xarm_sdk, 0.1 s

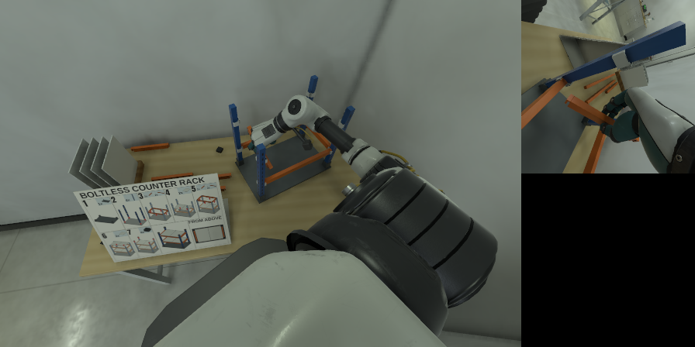R 441 -358 205, 41 -8 -91, 17 99 -1, 9, tips 15 35 124, 24 58 126, 6 59 125, -10 41 59, -21 38 54. Base. Head -38 57. Camera 45 -49 809, 42 -33 -84, -62 -78 0
arm.set_servo_cartesian([440.7, -357.5, 205.5, -179.2, 24.8, 170.6])
arm.set_gripper_position(77)
arm.move_thumb(14.5, 35.2, 124.4)
arm.move_index(24.4, 58.5, 125.8)
arm.move_middle(5.8, 59.3, 125.0)
arm.move_ring(-9.6, 41.0, 58.7)
arm.move_little(-20.5, 38.2, 54.4)
base.move(0.0, 0.0, 0.0)
head.move(-38.4, 57.2)

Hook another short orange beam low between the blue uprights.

arm.set_servo_cartesian([440.1, -350.8, 201.9, -180.5, 24.6, 168.7])
arm.set_gripper_position(0)
arm.move_thumb(17.7, 55.3, 117.1)
arm.move_index(22.5, 49.0, 122.5)
arm.move_middle(5.4, 50.5, 121.0)
arm.move_ring(-9.8, 41.3, 58.3)
arm.move_little(-20.0, 38.1, 54.6)
base.move(0.0, 0.2, 0.0)
head.move(-38.5, 57.1)
